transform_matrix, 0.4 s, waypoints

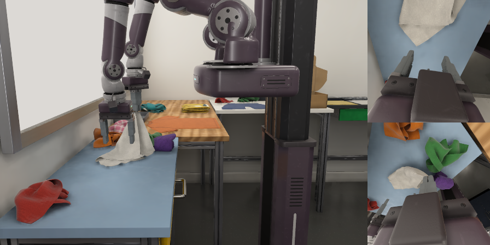R 375 -214 962, -1 0 -100, -67 -74 1, 2. L 395 34 897, -1 -12 -99, -100 5 1, 74. Base. Camera 183 993 1136, 0 -98 -19, -100 0 -1
right matrix: 0.744 -0.668 -0.012 0.375 -0.668 -0.744 0.003 -0.214 -0.011 0.005 -1.000 0.962; gripper: 0.002
left matrix: -0.048 -0.999 -0.014 0.395 -0.991 0.049 -0.122 0.034 0.123 0.008 -0.992 0.897; gripper: 0.074
base: 0.000 0.000 0.000

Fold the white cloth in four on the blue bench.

right matrix: 0.872 -0.489 -0.014 0.376 -0.489 -0.872 0.003 -0.217 -0.013 0.005 -1.000 0.960; gripper: 0.003
left matrix: -0.241 -0.970 -0.028 0.368 -0.967 0.242 -0.073 -0.006 0.078 0.009 -0.997 0.881; gripper: 0.062
